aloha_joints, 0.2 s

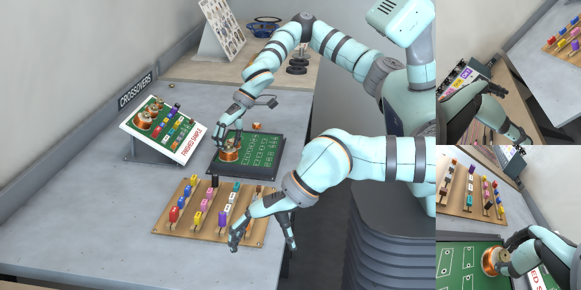R joints 117 70 -101 116 -117 48 -145, 543 -124 914, 0 0 -100, 84 54 0, 29, tips 13 18 104, 18 60 106, 4 60 106. L joints 75 121 -62 111 119 -56 29, 475 470 994, 0 0 -100, -100 1 0, 81, tips 13 10 103, 18 -89 104, 3 -90 105. Torso joints 154. Base. Camera 530 1262 1538, 3 -91 -41, -100 -4 1
[1.307, 2.120, -1.074, 1.937, 2.078, -0.985, 0.513, 1.00, 0.013, 0.010, 0.103, 0.018, -0.089, 0.104, 0.003, -0.090, 0.105, 2.036, 1.228, -1.770, 2.019, -2.045, 0.843, -2.527, 0.36, 0.013, 0.018, 0.104, 0.018, 0.060, 0.106, 0.004, 0.060, 0.106, 0.154, 0.000, 0.000, 0.000]

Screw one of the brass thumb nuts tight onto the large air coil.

[1.308, 2.120, -1.074, 1.937, 2.078, -0.985, 0.513, 1.00, 0.013, 0.010, 0.103, 0.018, -0.089, 0.104, 0.003, -0.090, 0.105, 2.041, 1.227, -1.770, 2.028, -2.070, 0.863, -2.489, 0.23, 0.013, 0.023, 0.104, 0.018, 0.054, 0.106, 0.004, 0.054, 0.106, 0.154, 0.000, 0.000, 0.000]
